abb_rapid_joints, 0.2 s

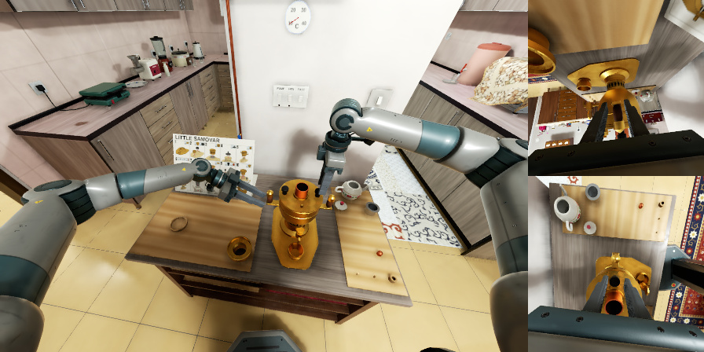R joints 85 45 -80 112 -91 97 -10, 565 -227 1065, 0 0 -100, -97 25 0, 37. L joints 71 36 -92 91 -50 42 -72, 596 -13 968, -12 -84 -52, 99 -14 0, 38. Torso joints 791. Camera 140 -3 1521, 73 -3 -68, -4 -100 0
T_ROB_R: MoveAbsJ [85.1,45.1,-79.9,111.7,-90.8,97.1,-9.5], vmax, fine, tool0;
T_ROB_R: g_MoveTo 36.8;
T_ROB_L: MoveAbsJ [71.1,35.6,-91.5,90.7,-49.8,42.4,-72.2], vmax, fine, tool0;
T_ROB_L: g_MoveTo 37.8;
Set_torso [790.6];

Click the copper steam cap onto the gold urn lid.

T_ROB_R: MoveAbsJ [84.7,51.1,-79.1,115.6,-89.9,97.3,-16.6], vmax, fine, tool0;
T_ROB_L: MoveAbsJ [77.6,37.9,-96.3,95.3,-54.9,46.4,-67.0], vmax, fine, tool0;
